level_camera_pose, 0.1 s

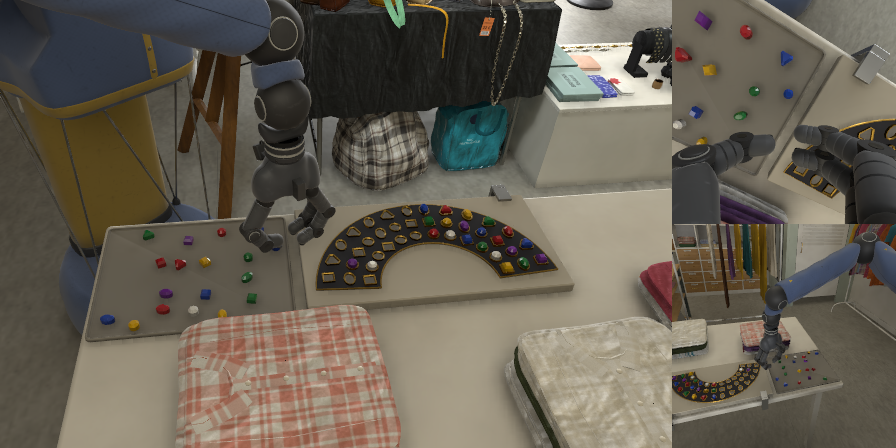R -60 675 718, 0 100 -1, 84 0 55, 19, tips 0 -22 158, 15 20 160, -15 20 160. Base. Camera 725, 2 66 75, 100 -3 0
R485669430500600499584500555019t500500500i500500500m500500500 B500500500

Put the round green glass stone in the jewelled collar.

R475672431500600500580500560019t500500501m500499500
